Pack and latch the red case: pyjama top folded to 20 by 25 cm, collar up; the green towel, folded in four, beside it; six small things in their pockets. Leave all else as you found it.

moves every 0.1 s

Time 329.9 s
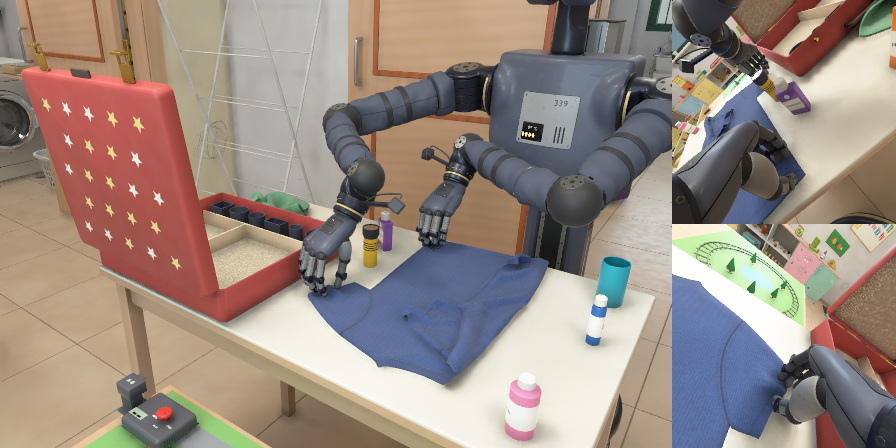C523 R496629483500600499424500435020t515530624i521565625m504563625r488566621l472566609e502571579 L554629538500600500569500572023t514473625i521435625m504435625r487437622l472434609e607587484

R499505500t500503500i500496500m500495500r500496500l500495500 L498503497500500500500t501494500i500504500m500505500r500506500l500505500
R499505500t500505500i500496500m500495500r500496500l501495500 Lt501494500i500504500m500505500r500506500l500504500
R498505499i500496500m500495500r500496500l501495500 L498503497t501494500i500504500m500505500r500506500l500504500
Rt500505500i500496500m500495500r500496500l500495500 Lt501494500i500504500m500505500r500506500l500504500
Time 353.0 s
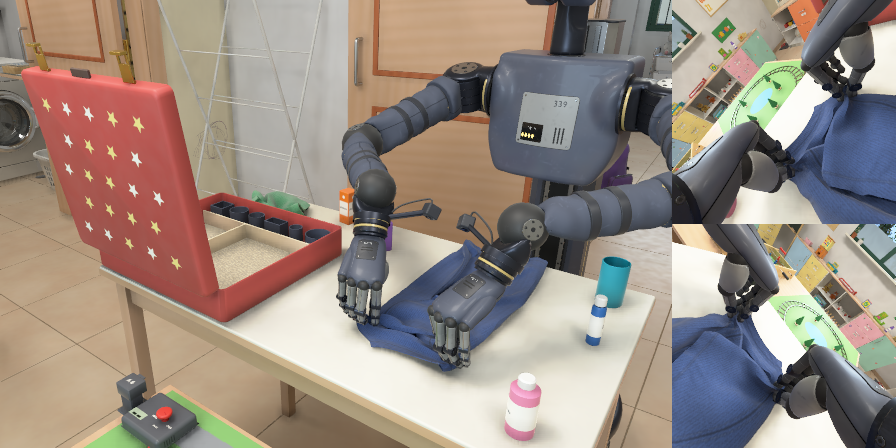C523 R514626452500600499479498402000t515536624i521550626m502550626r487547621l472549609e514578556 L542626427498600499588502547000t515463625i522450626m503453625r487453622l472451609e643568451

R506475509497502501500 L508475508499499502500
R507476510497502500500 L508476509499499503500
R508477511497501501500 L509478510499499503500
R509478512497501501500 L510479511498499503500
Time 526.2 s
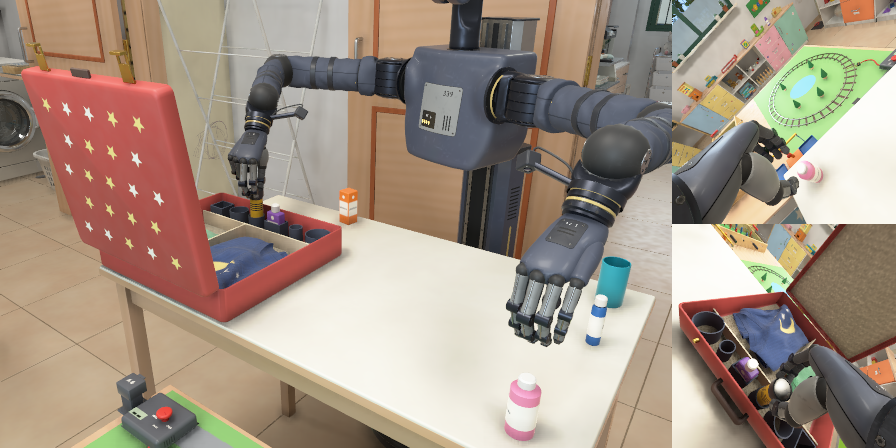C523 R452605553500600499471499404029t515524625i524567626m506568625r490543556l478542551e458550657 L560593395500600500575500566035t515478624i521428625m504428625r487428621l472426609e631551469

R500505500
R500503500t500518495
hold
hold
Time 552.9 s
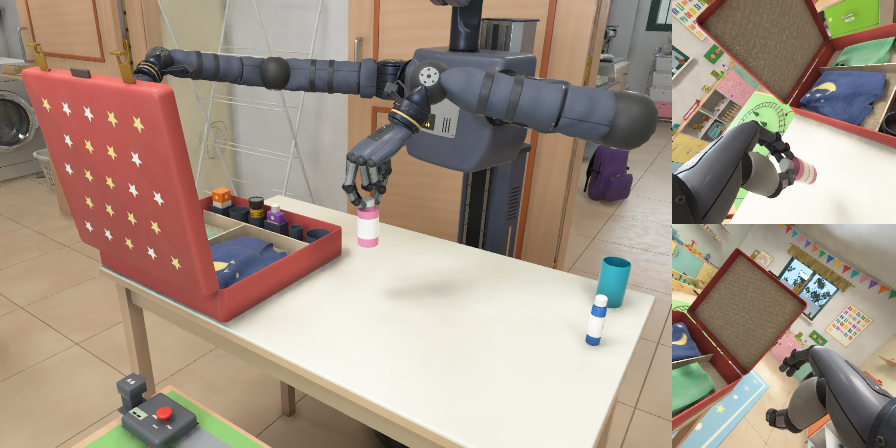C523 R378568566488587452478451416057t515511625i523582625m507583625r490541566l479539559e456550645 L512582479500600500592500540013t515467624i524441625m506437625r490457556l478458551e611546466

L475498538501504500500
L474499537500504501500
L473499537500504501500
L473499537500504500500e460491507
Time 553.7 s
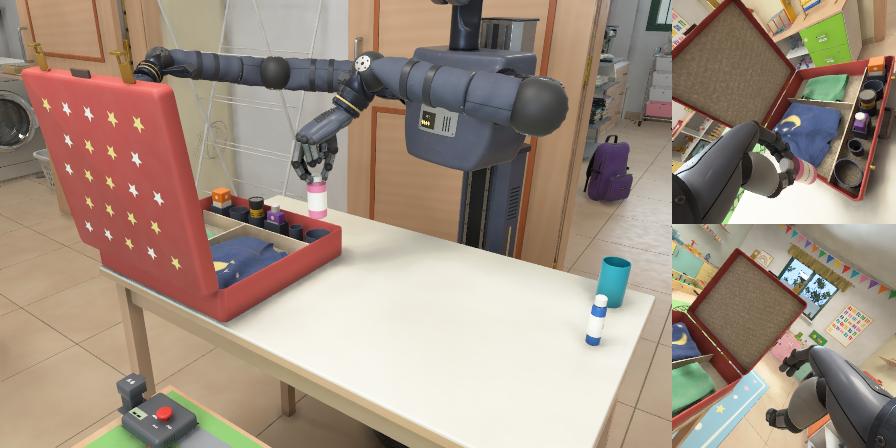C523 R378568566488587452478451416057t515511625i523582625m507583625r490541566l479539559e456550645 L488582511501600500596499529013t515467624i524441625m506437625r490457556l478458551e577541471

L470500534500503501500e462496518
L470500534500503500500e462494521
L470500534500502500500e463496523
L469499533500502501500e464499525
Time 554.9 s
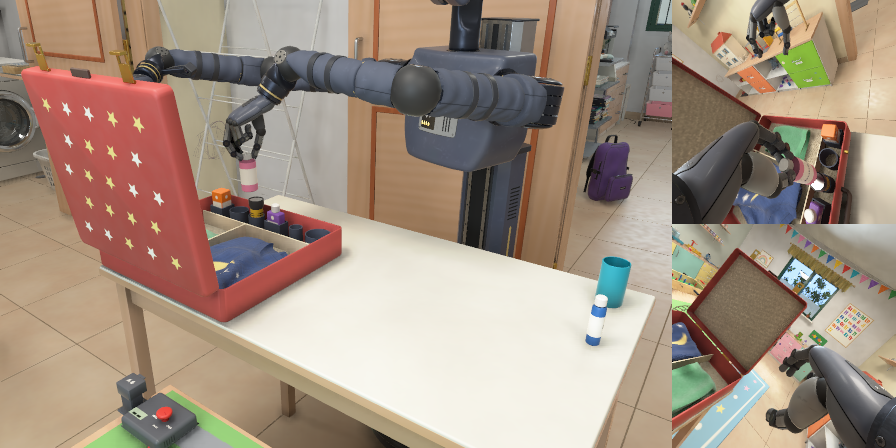C523 R378568566488587452478451416057t515511625i523582625m507583625r490541566l479539559e456550645 L447583554501600500599500516013t514467624i524441625m506437625r490457556l478458551e534541508

L480525524e485511527
L487529515
L492523508
L496513503
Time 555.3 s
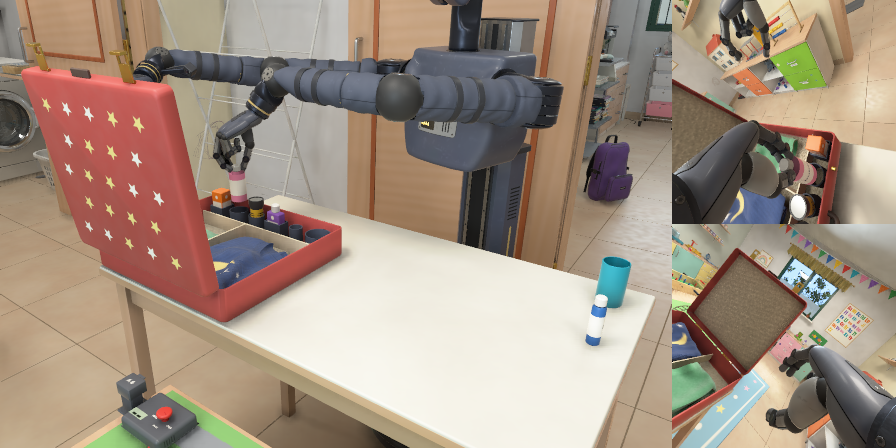C523 R378568566488587452478451416057t515511625i523582625m507583625r490541566l479539559e456550645 L440593562500600500599500515013t514467624i524441625m506437625r490457556l478458551e529546517

hold
hold
L501499500
hold
L500500500
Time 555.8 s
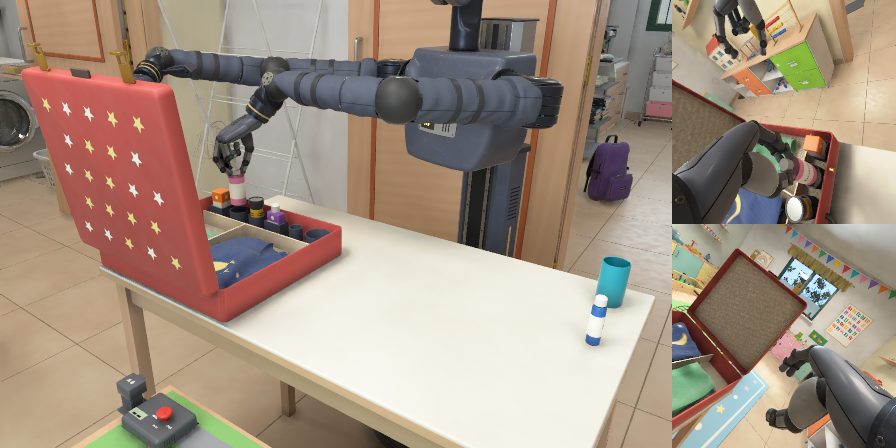C523 R378568566488587452478451416057t515511625i523582625m507583625r490541566l479539559e456550645 L440595562500600500599500515013t514467624i524441625m506437625r490457556l478458551e529547517

L500502500
L501504500
L501505500
L500506499
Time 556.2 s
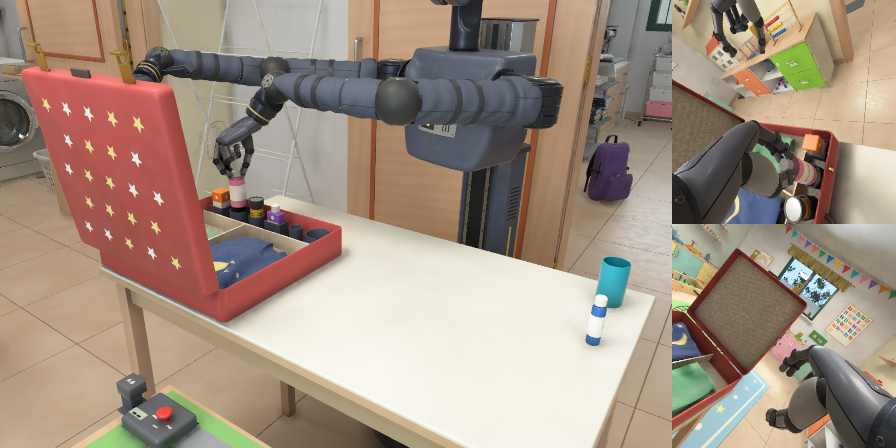C523 R378568566488587452478451416057t515511625i523582625m507583625r490541566l479539559e456550645 L440596562500600500599500515013t514467624i524441625m506437625r490457556l478458551e529548517

L500506500
L501506500
L501505500
L500505499
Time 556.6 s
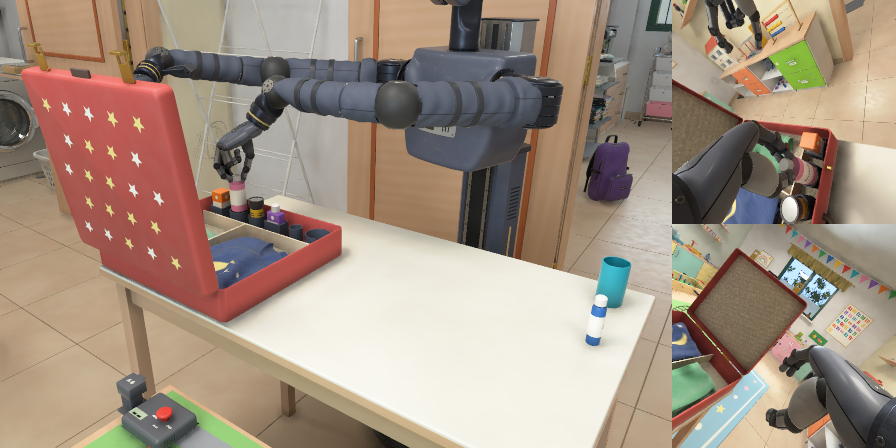C523 R378568566488587452478451416057t515511625i523582625m507583625r490541566l479539559e456550645 L440599562500600500599500515013t514467624i524441625m506437625r490457556l478458551e529549517

L500505500
L500505500
L500505500
L501505500
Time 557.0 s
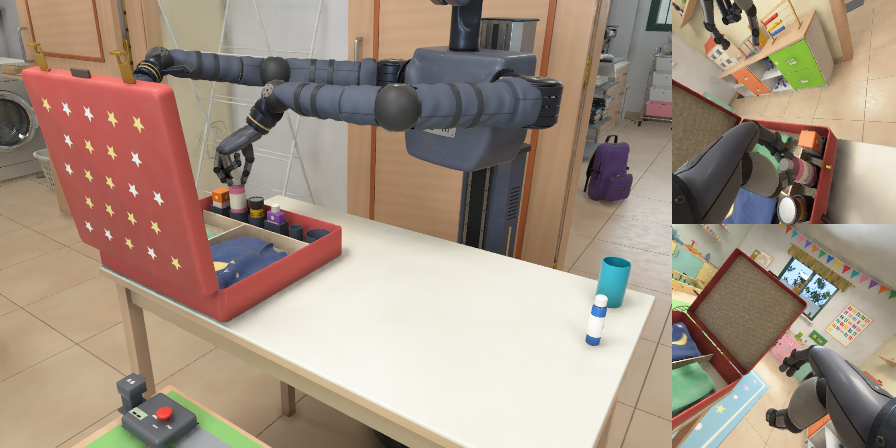C523 R378568566488587452478451416057t515511625i523582625m507583625r490541566l479539559e456550645 L439601562500600500599500515013t514467624i524441625m506437625r490457556l478458551e529551517

L501506500
L500505500
L500505500
L500505500
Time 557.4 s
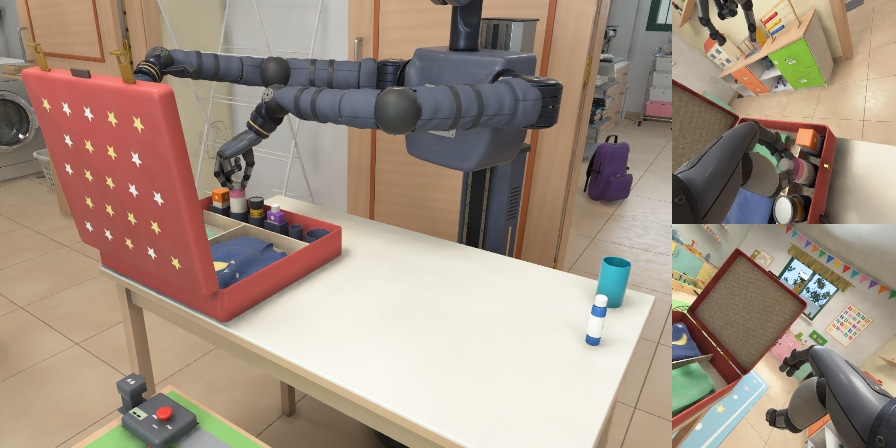C523 R378568566488587452478451416057t515511625i523582625m507583625r490541566l479539559e456550645 L439604562500600500599500515013t514467624i524441625m506437625r490457556l478458551e529552517

L500505500
L500505500
L501506500
L501506500
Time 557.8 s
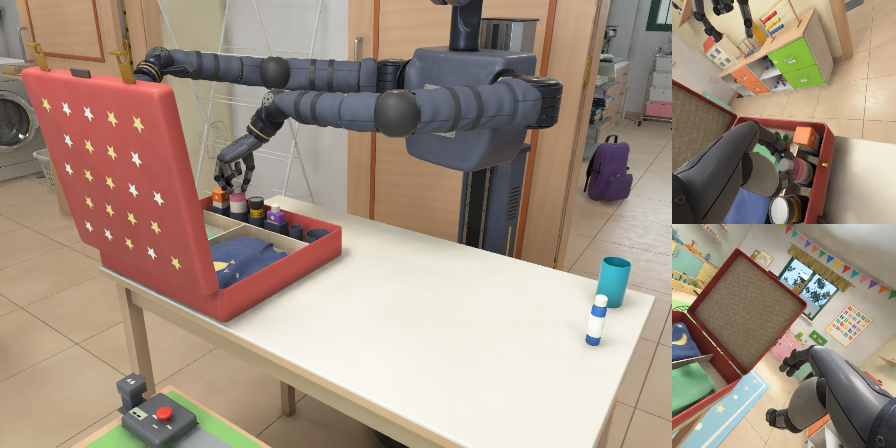C523 R378568566488587452478451416057t515511625i523582625m507583625r490541566l479539559e456550645 L439606562500600500599500515013t514467624i524441625m506437625r490457556l478458551e529553517

L501505500
L500505500
L500505500
L500505500e501510500
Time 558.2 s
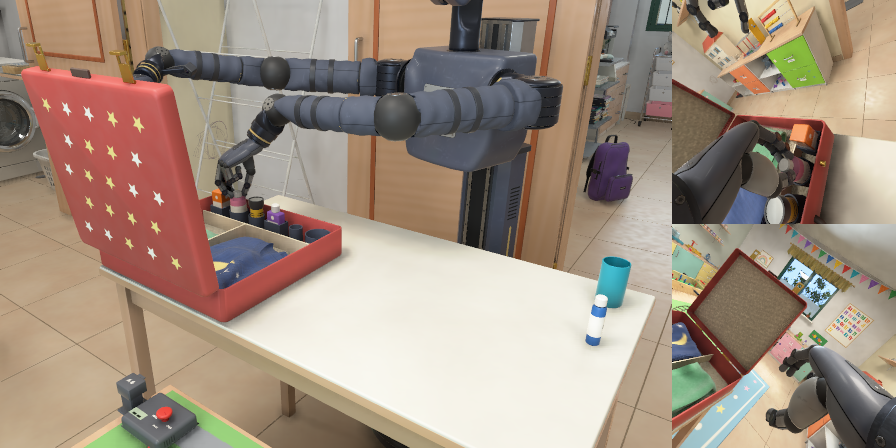C523 R378568566488587452478451416057t515511625i523582625m507583625r490541566l479539559e456550645 L439609562500600500599500515013t514467624i524441625m506437625r490457556l478458551e529555517

L500505500
L501506499
hold
L500501499
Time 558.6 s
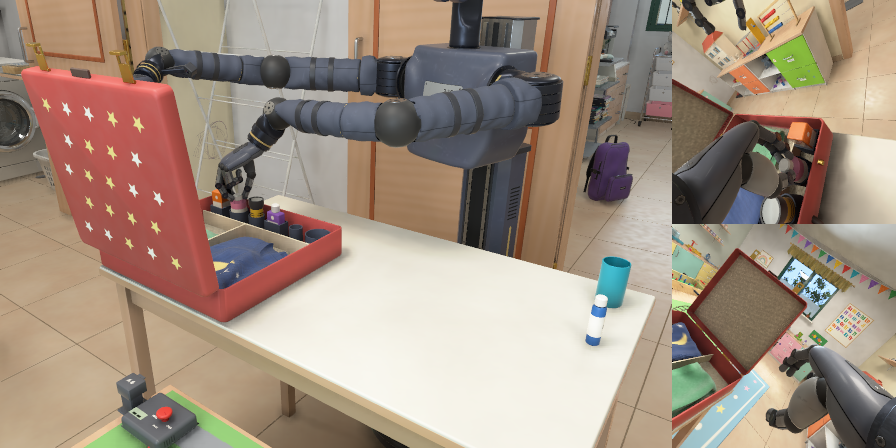C523 R379568566488587452478451416057t515511625i523582625m507583625r490541566l479539559e456549645 L440611562500600500599501515013t514468624i524441625m506438625r490457556l478458551e529558517

hold
hold
Lt502486496i498506498m500508496
Lt501494498i499503499m500504498
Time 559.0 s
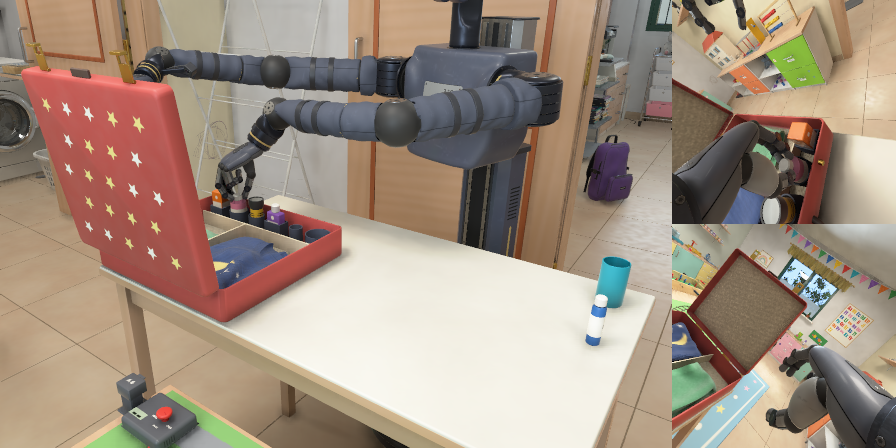C523 R379568566488587452478451416057t515511625i523582625m507583625r490541566l479539559e456549645 L439611562500600500599500515013t515468624i524441625m506438625r490457556l478458551e529558517

Lt500501500i500499500m500499500
Lt500502500i500498500m500498500
Lt500502500i500497500m500497500
L500501500t500503500i500496500m500496500
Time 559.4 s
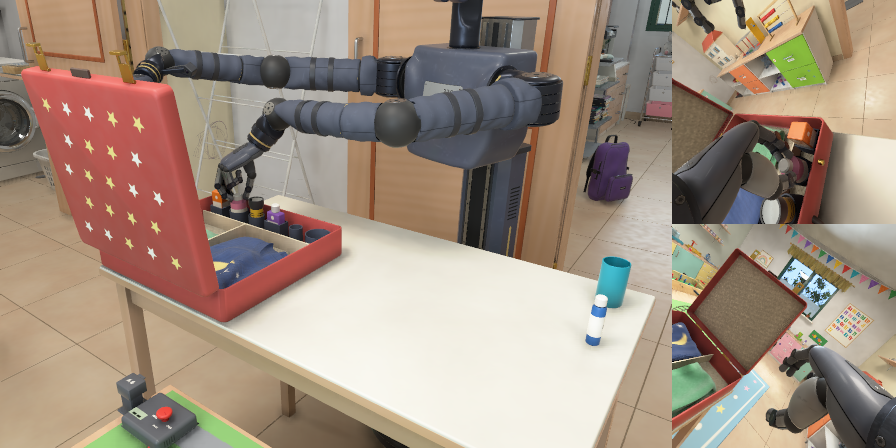C523 R378568566488587452478451416057t515511625i523582625m507583625r490541566l479539559e456549645 L439611562500600500599500515019t514471624i524439625m506435625r490457556l478458551e529558517

Lt500504500i500494500m500495500r500502502l500501501
Lm500497500r500502506l500501503
Li500496500m500500501r500500505l501503504
Lr500500503l501501505
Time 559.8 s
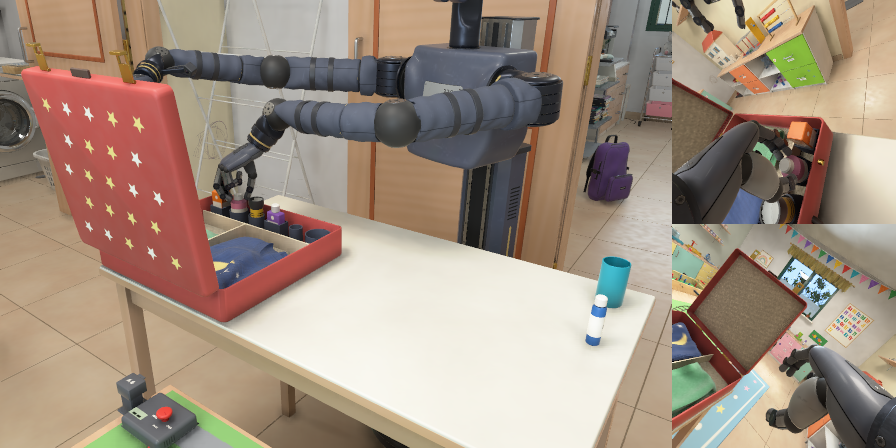C523 R378568566488587452478451416057t515511625i523582625m507583625r490541566l479539559e456549645 L439611562500600500599500515026t514474624i524433625m506432625r490459561l478461554e529558517

Lr500500502
Lr500500502l500500503
Lt501500500r500500502l500501502
Lt501502500i500498500m501498499r500500502l500500502
L500491500t501503500i500497500m501496499r500500502
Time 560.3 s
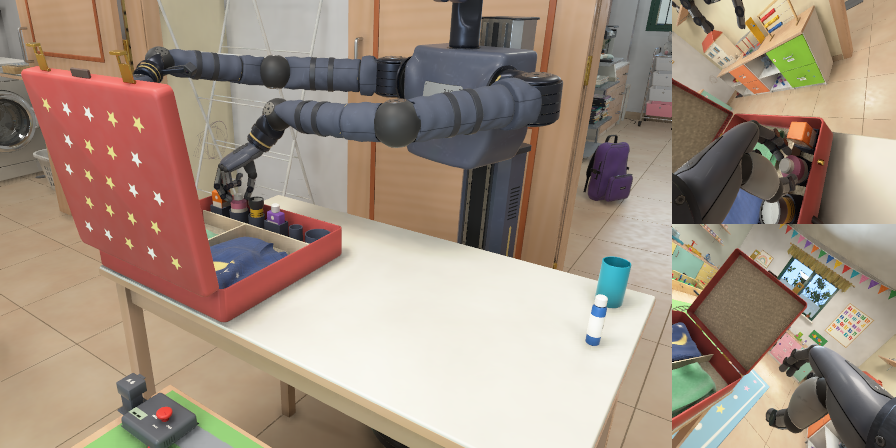C523 R378568566488587452478451416057t515511625i523582625m507583625r490541566l479539559e456549645 L439611562500600500599500515027t515474624i524432625m506432625r490459564l478461558e529558517

L501479499t500503500m500497500r500500502l501500501
L507470495
L515468490500499500500r500501501
L524473482500498499500
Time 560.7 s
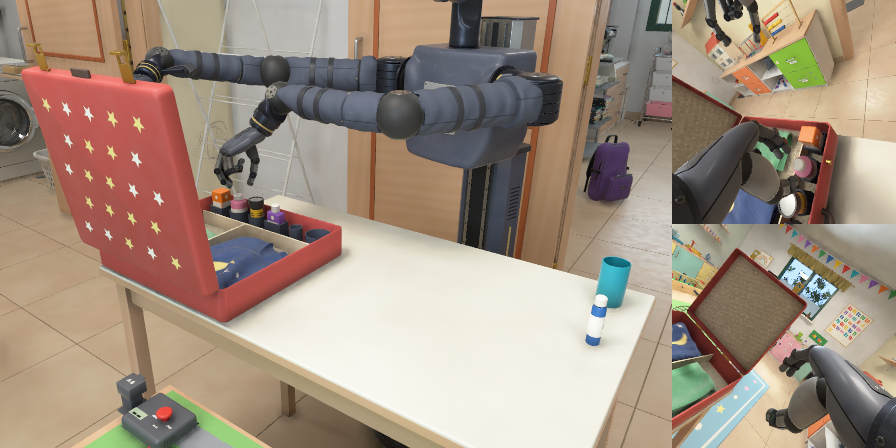C523 R378568566488587452478451416057t515511625i523582625m507583625r490541566l479539559e456549645 L442600560499600500599501516033t515477624i524429625m506429625r490459566l479461559e530553513

L532482475501498499500e519488464
L537490471501498499500e524491461
L539494471500497499500e526494462
L539496471500497499500e528497465
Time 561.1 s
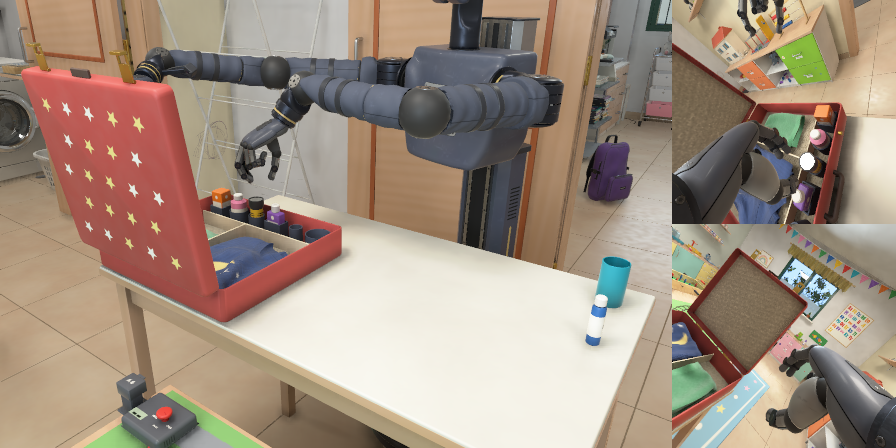C523 R379568566488587452478451416057t515511625i523582625m507583625r490541566l479539559e456550645 L458594549500600500598500519033t515477624i524429625m506429625r490460566l479461559e540549497

L538496471500496500500e530498466
L539500471500496499500e531500469
L538497471500496499500e533496471
L539499472500496499500e534500473
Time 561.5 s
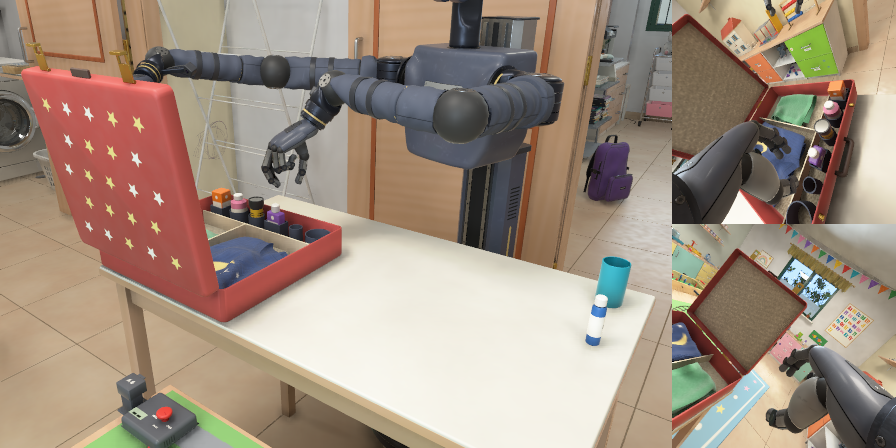C523 R379568566488587452478451416057t515511625i523582625m507583625r490541566l479539559e456550645 L474593536500600500597500525033t515477624i524429625m506429625r490460566l479461559e554548483

L539498472500496499500e537498474
L539498472500496499500
L539499472500496499500
L538498472500496500500
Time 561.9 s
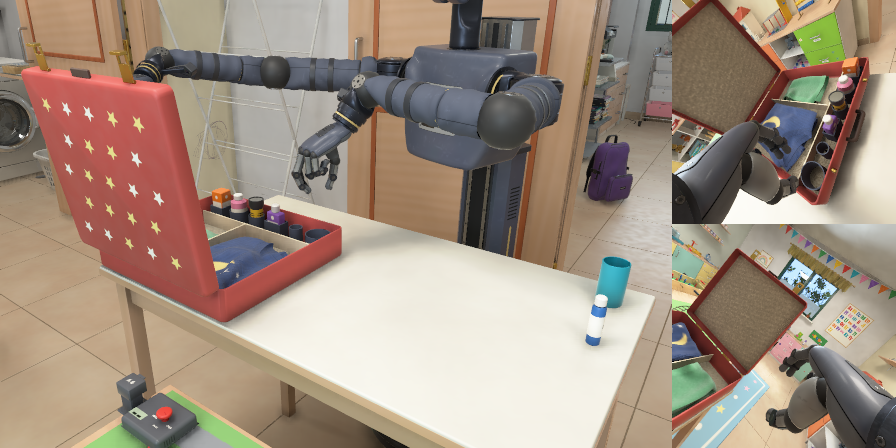C523 R379568566488587452478451416057t515511625i523582625m507583625r490541566l479539559e456550645 L491592524500600500595500531033t515477624i524429625m506429625r490460566l479461559e571548473

L539499472500496500500
L539499472500496499500
L539499472500496499500e549499488
L538499472500496499500e551497491
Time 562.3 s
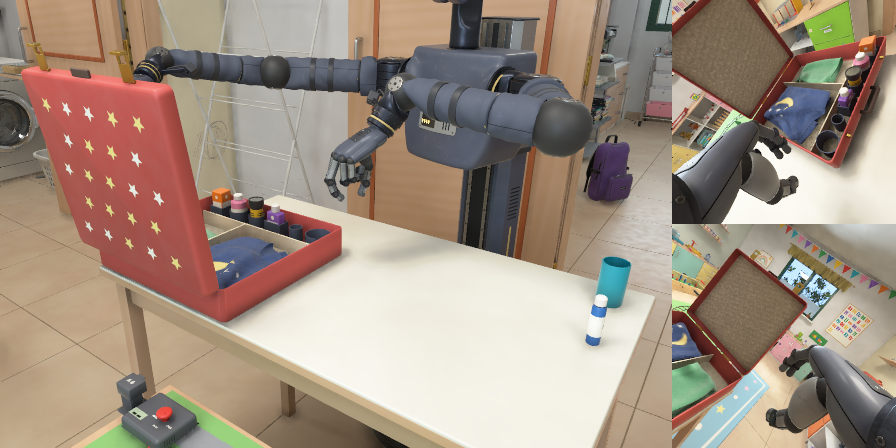C523 R379568566488587452478451416057t515511625i523582625m507583625r490541566l479539559e456549645 L506592514500600500593500536033t515477624i524429625m506429625r490460566l479461559e591549466

L538499472500496500500
L539499472500496500500
L539499472500496499500
L539499472500496499500
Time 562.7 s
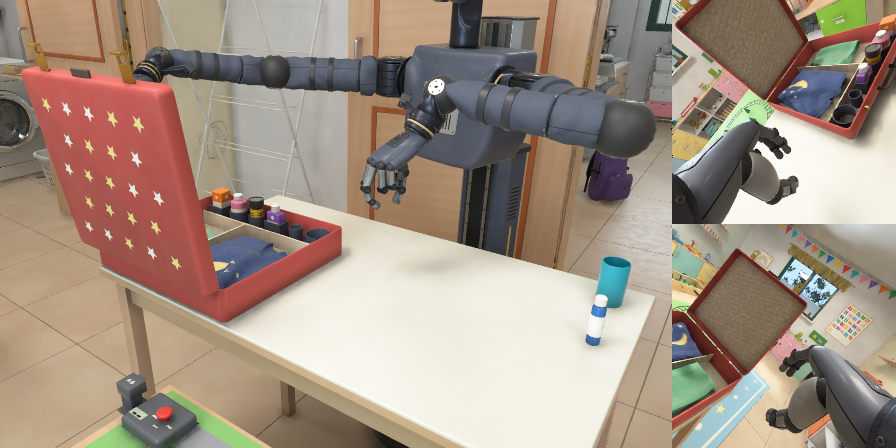C523 R378568566488587452478451416057t515511625i523582625m507583625r490541566l479539559e456549645 L523592501500600500591500542033t515477624i524429625m506429625r490460566l479461559e615549466

L538500472500496500500
L538500472500496500500
L539500472500496499500
L539500472500496499500
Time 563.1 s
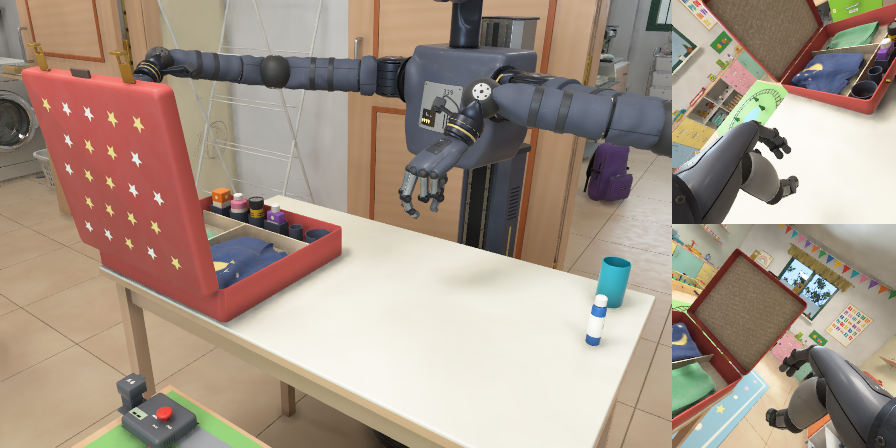C523 R379568566488587452478451416057t515511625i523582625m507583625r490541566l479539559e456549645 L542591488500600500588500548033t515477624i524429625m506429625r490460566l479461559e640551473

L539501472500495500500
L539501472500495500500
L539501472500495500500
L538501472500496500500e536504531
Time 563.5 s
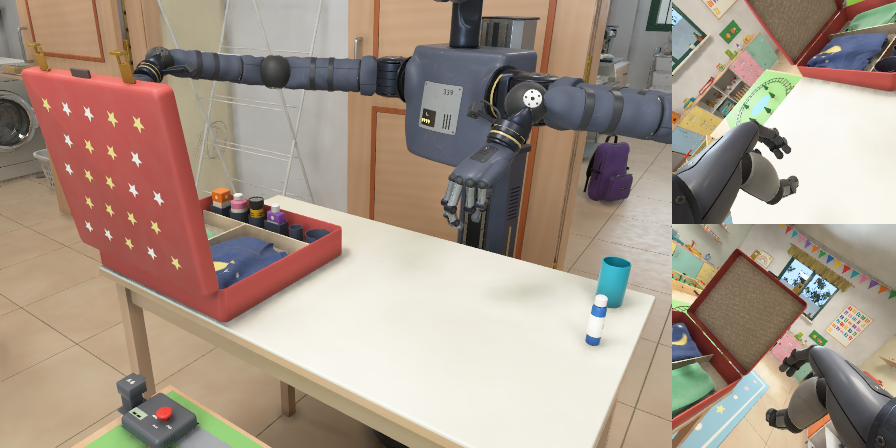C523 R379568566488587452478451416057t515511625i523582625m507583625r490541566l479539559e456549645 L559592476500600501584500554033t515477624i524429625m506429625r490460566l479461559e660551486

L538502472500496500500e531505530
L538503472500495500500e526505532
L539503472500495499500e524502529
L539504472500496499500e520502527
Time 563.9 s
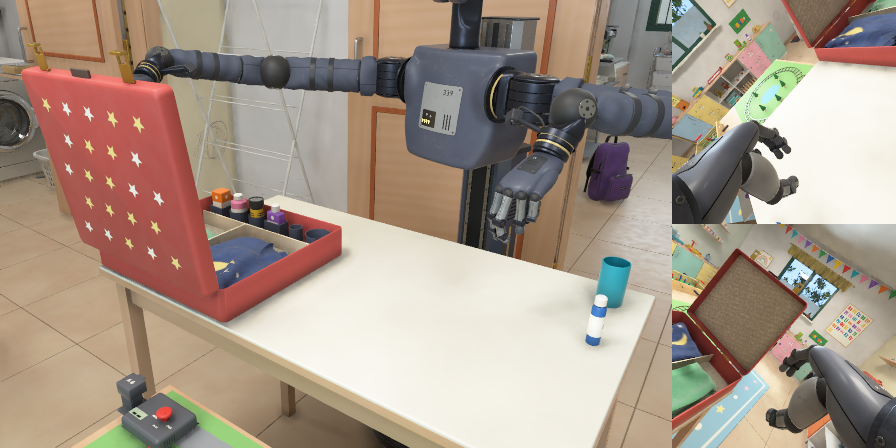C523 R379568566488587452478451416057t515511625i523582625m507583625r490541566l479539559e456549645 L576593464500600501580500560033t515477624i524429625m506429625r490460566l479461559e672553499

L539505472500496500500e516503525
L538505473499495500500
L538506473499495500500
L538509473500495500500
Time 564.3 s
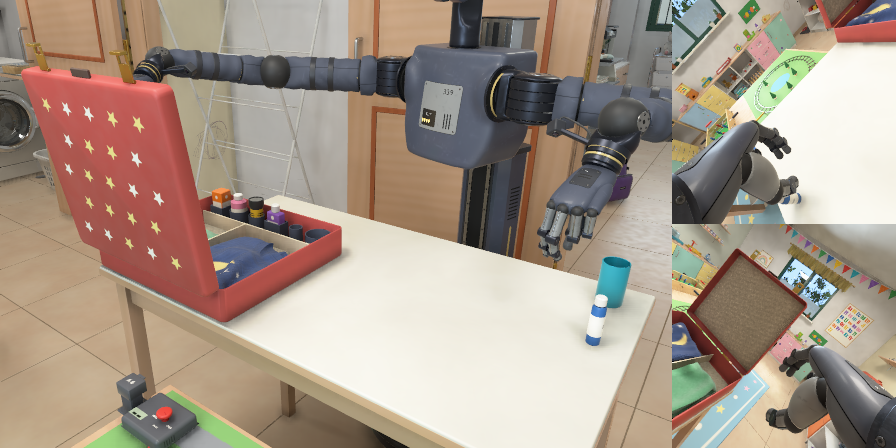C523 R379568566488587452478451416057t515511625i523582625m507583625r490541566l479539559e456549645 L593595452500600500576500565033t515477624i524429625m506429625r490460566l479461559e679554510

L536514474500496499500e506502512
L528515480500497499500e503504507
L519514487500498500500
L509509494
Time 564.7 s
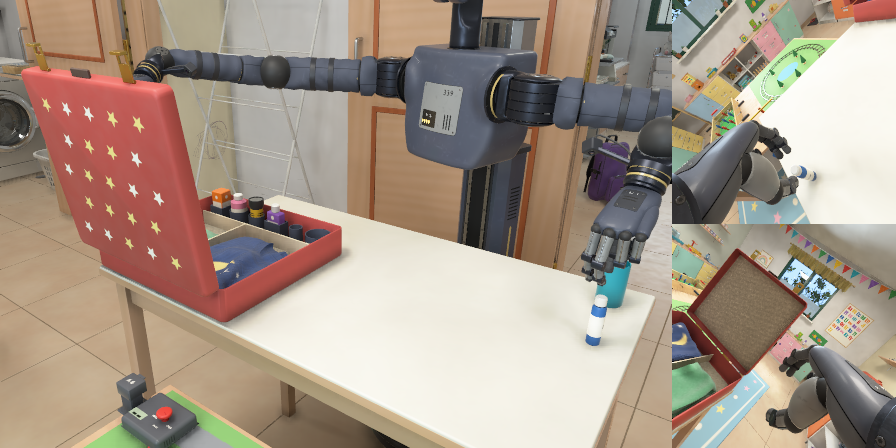C523 R379568566488587452478451416057t515511625i523582625m507583625r490541566l479539559e456550645 L604601443500600501573499568033t515477624i524429625m506429625r490460566l479461559e681555514

L503503499
L500500500
hold
hold
hold
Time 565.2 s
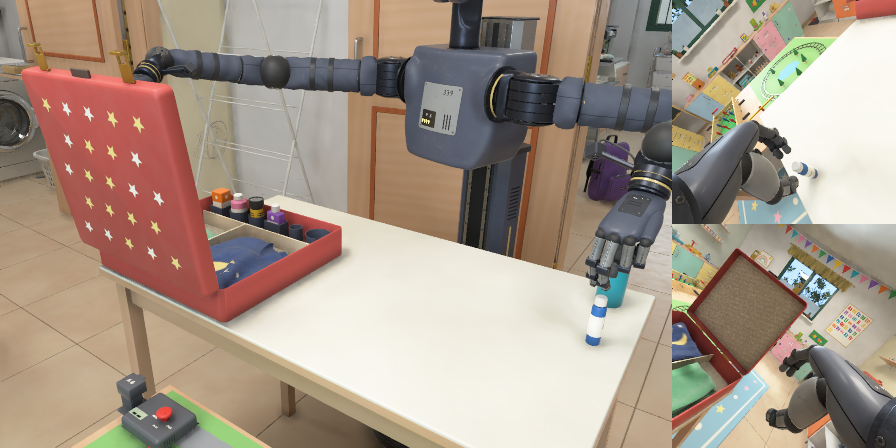C523 R379568566488587452478451416057t515511625i523582625m507583625r490541566l479539559e456550645 L606602443500600501573500568033t515477624i524429625m506429625r490460566l479461559e681555514

L498508499t500499500i500499500m500501500
L496517497t500494499i500502500m500503499r500500499l500500499
L497522498499499500500t500499500i500501500m500501500r500500501l500500501
L499521499t500495499i500502500m500503499r500500499l500499500
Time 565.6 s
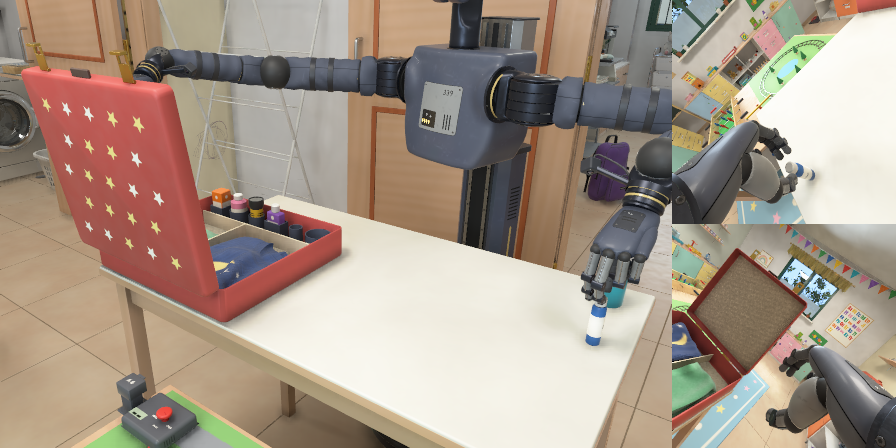C523 R378568566488587452478451416057t515511625i523582625m507583625r490541566l479539559e456550645 L605610442500600500572500569028t515474624i524430625m506431625r490460566l479461559e680554513

L501513501500500500500t500502500m500499500r500500501l500500501
hold
L500500500t500503501
Lt500501501
hold
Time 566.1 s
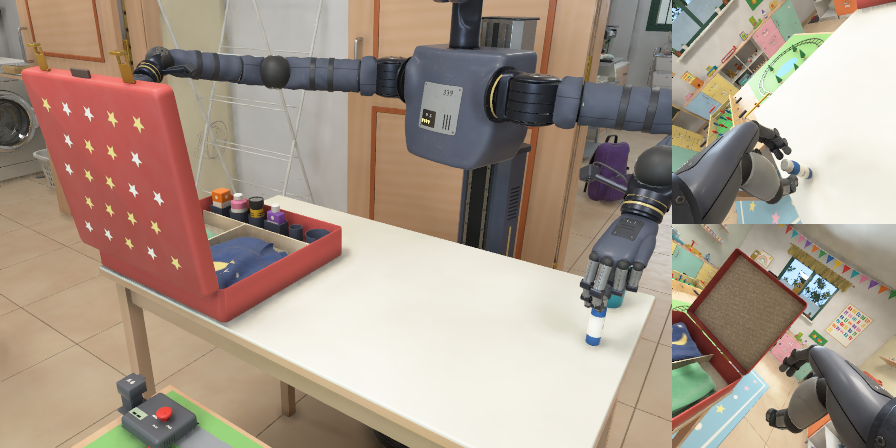C523 R379568566488587452478451416057t515511625i523582625m507583625r490541566l479539559e456550645 L605612442500600500573500569030t515476624i524431625m506430625r490460566l478461560e680554512

hold
Lt500494500i500504501m500504501
hold
Lt500494500i500505500m500505500
Lt500495500i500507500m500506500
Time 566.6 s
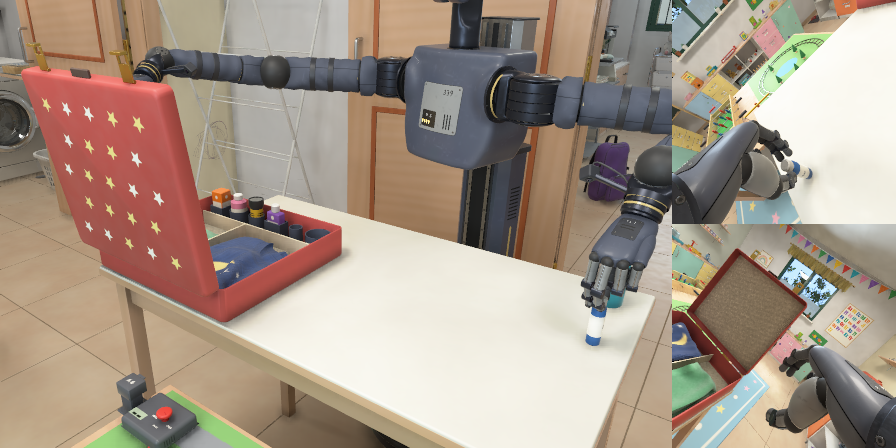C523 R379568566488587452478451416057t515511625i523582625m507583625r490541566l479539559e456550645 L605612442500600500573500569021t515470625i524435626m506434626r490460566l478461560e680554512

Lt500496500i500507500m500506500
Lt500495500i500506500m500505500
Lt500495500i500507500m500506500
Lt500500499i500507499m500501499
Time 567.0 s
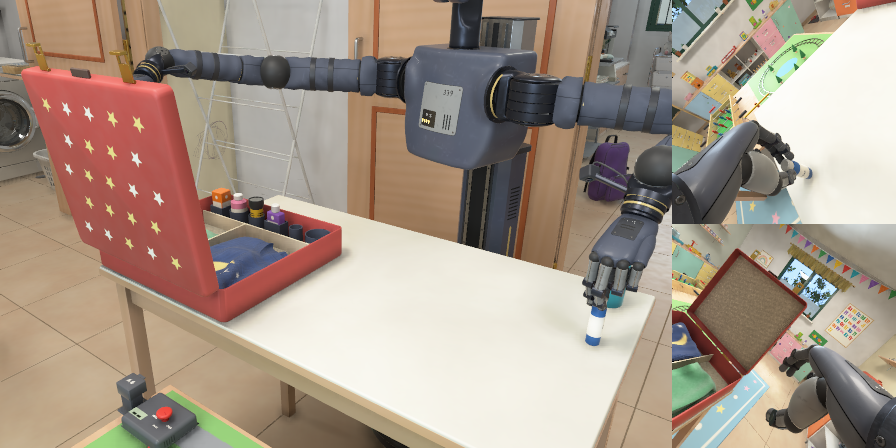C523 R379568566488587452478451416057t515511625i523582625m507583625r490541566l479539559e456550645 L605612442500600500573500569012t515467625i524442626m506439626r490460566l478461560e680554512

Lt500495499i499503499m500503499
Lt501489496i499503498m500504497r500500498l501499498
Lt501487496r500500497l501500497
Lm500505498
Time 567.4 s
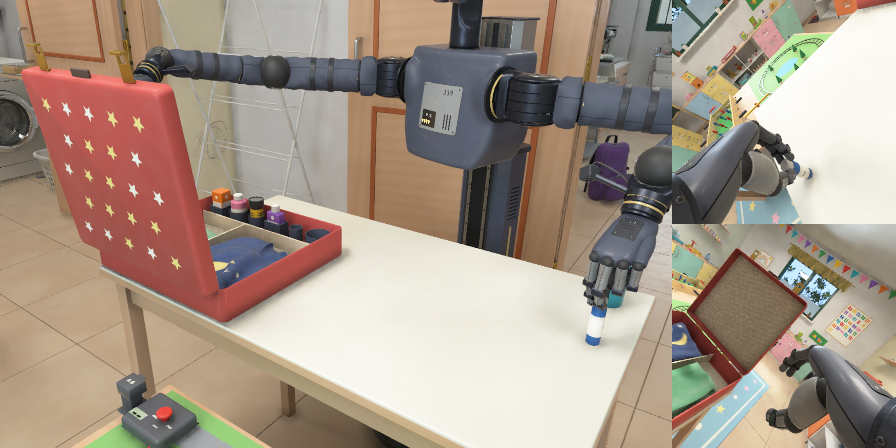C523 R379568566488587452478451416057t515511625i523582625m507583625r490541566l479539559e456550645 L605612442500600500573500569010t515466624i524443626m506440626r490460565l479461558e680554512

Lt501491497i499505498r500500497l501500497
Lr500500497
Ll501500497
Lr500500497l500500498
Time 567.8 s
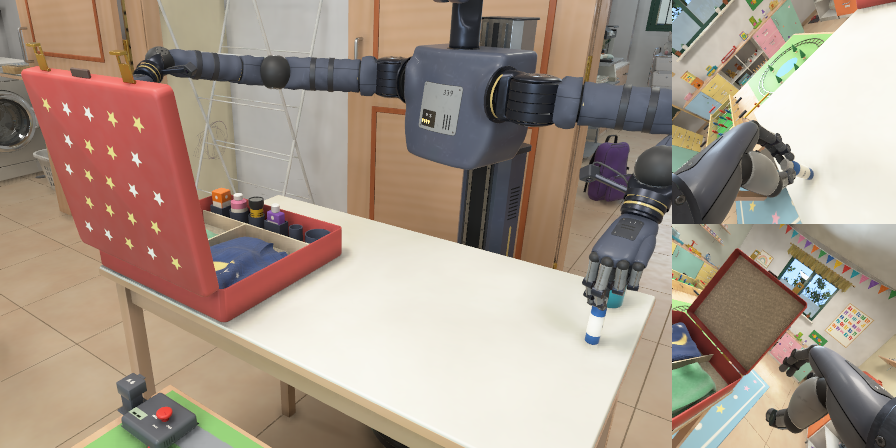C523 R379568566488587452478451416057t515511625i523582625m507583625r490541566l479539559e456550645 L605612442500600500573500569010t515466624i524443625m506440626r490460561l479461555e680554512

hold
L500494500i499504499r500499497l500500498
L500483500e501503502
L495474504500501500500
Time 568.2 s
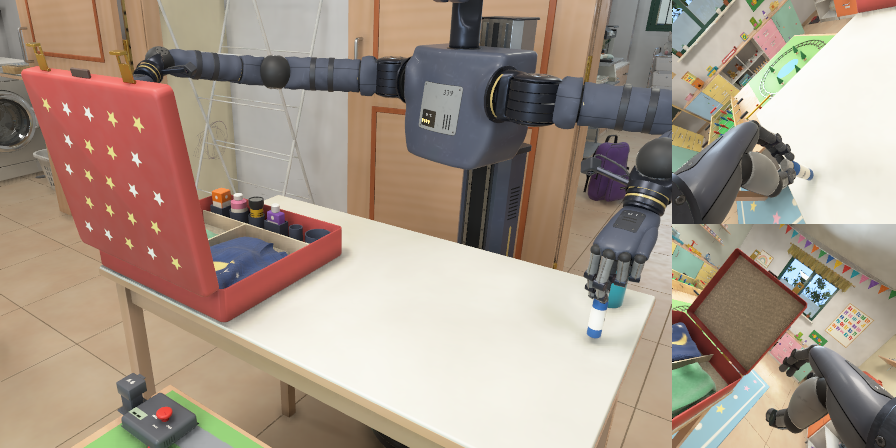C523 R379568566488587452478451416057t515511625i523582625m507583625r490541566l479539559e456550645 L605607442500600500573500569010t515466624i524443626m506440626r490460558l479461553e680555513

L487469510500502500500r500499498l500499499
L478471516500503500500
L471476521500504500500
L467482524500503500500e493500487
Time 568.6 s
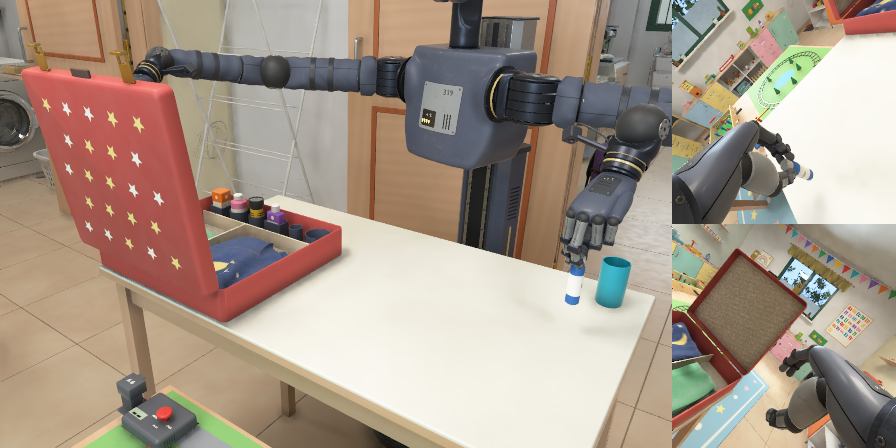C523 R379568566488587452478451416057t515511625i523582625m507583625r490541566l479539559e456550645 L594595449500600500576500565010t515466624i524443626m506440626r490459557l479460552e679553510

L466487525500503500500r499499499l500499499e491501484
L465490525500503500500e489499481
L465493525500503500500t501489497i498505498m500506497r500498499l500499499e487498479
L464494526500503500500
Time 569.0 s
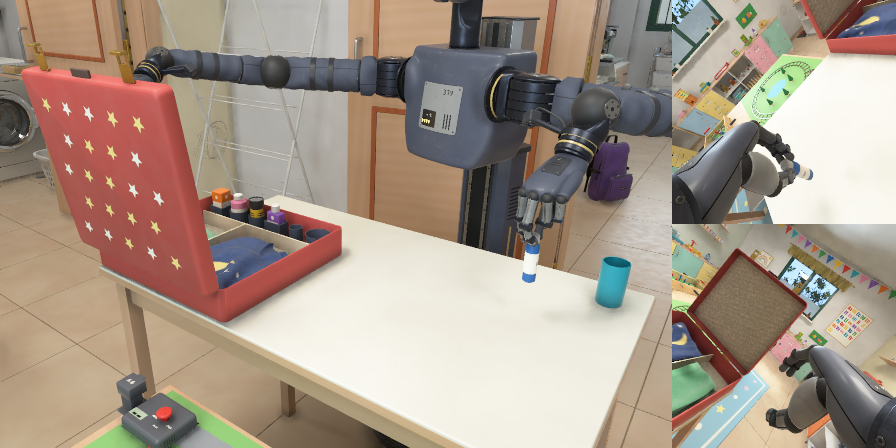C523 R379568566488587452478451416057t515511625i523582625m507583625r490541566l479539559e456550645 L579592460500600499579500562010t515466624i524443626m506440626r490457556l478459551e675553502

L464495526501504500500r500499500
L464496526501504501500i499505498
L465497527500504500500t501490497m500505498
L465497527500504500500
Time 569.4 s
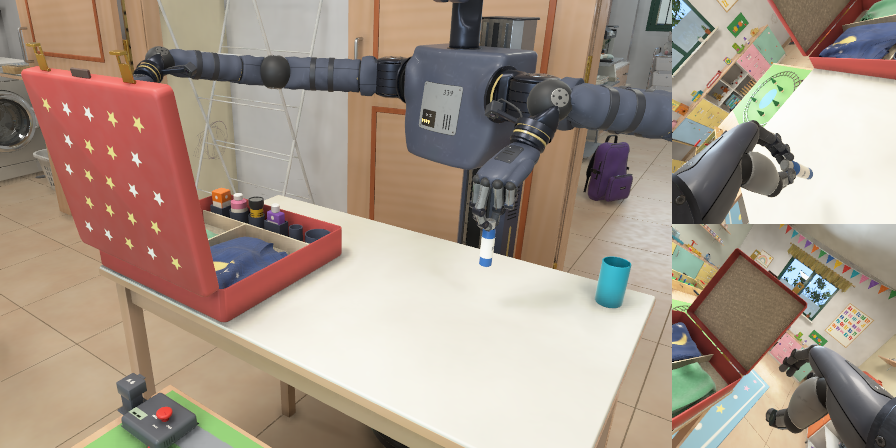C523 R379568566488587452478451416057t515511625i523582625m507583625r490541566l479539559e456550645 L564590472500600500582500557010t515466624i524443625m506440625r490457556l478459551e665552491

L464497526500503500500i499504499
L464497526500503500500
L464497526500504501500
L465498526500504501500
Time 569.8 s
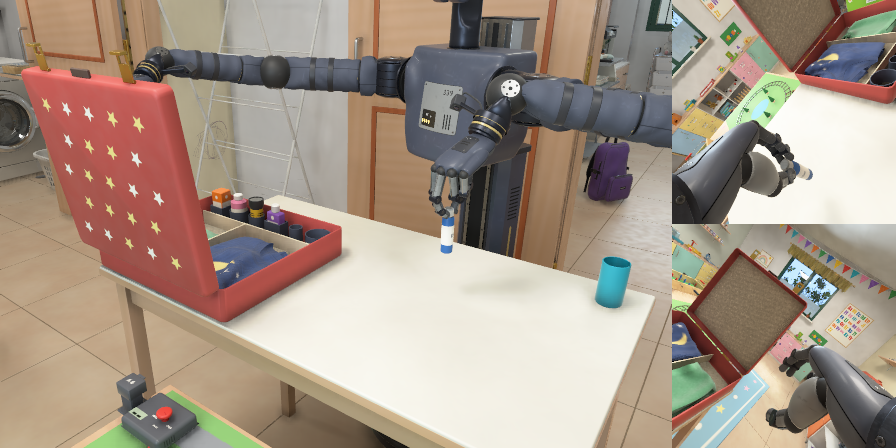C523 R378568566488587452478451416057t515511625i523582625m507583625r490541566l479539559e456550645 L548589483500600500585501553010t515466624i524443626m507440625r490457556l478459551e649551478

Re500500499 L465498526500504500500e453495476
L465498527500503500500e450493479
L464498527500503500500
L464499526500504500500
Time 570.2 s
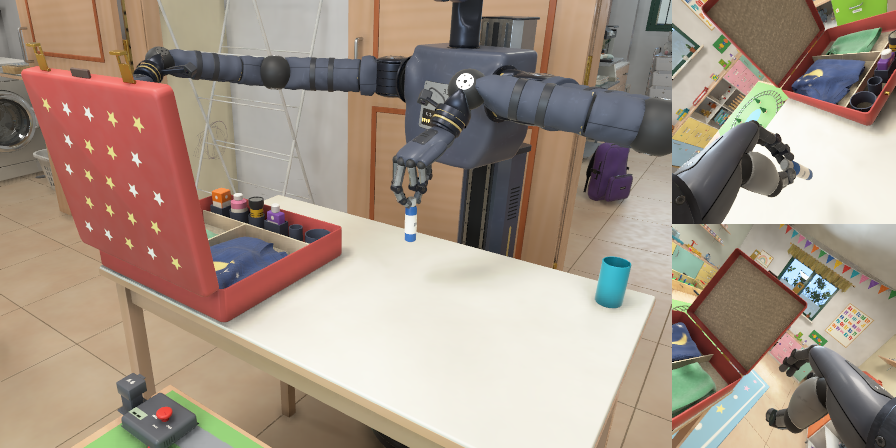C523 R379568566488587452478451416057t515511625i523582625m507583625r490541566l479539559e456550645 L532588494500600500588500548010t515466624i524443626m507440625r490457556l478459551e628549468

L465499526500504500500
L465499526500503500500
L464499527500503501500e448494498
L464499527500504501500
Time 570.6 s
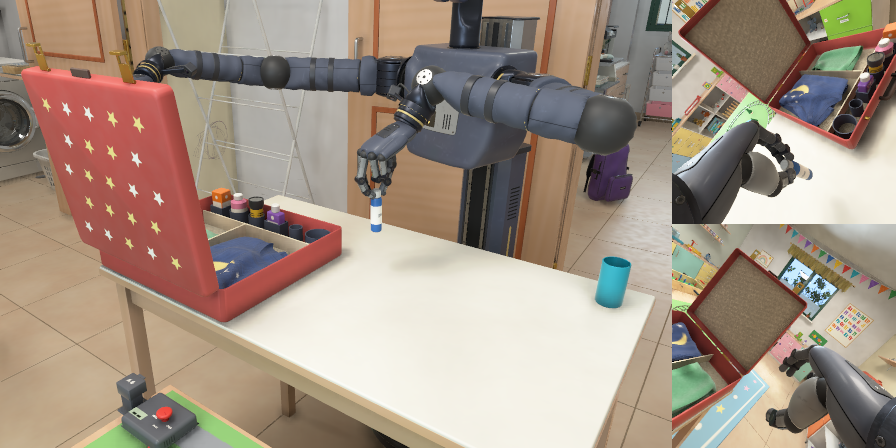C523 R378568566488587452478451416057t515511625i523582625m507583625r490541566l479539559e456550645 L516588506500600500590500544010t515466624i524443626m507440625r490457556l478459551e604547465

L465499526500504500500
L465500526500503500500
L465500526500503501500
L465500526500503501500
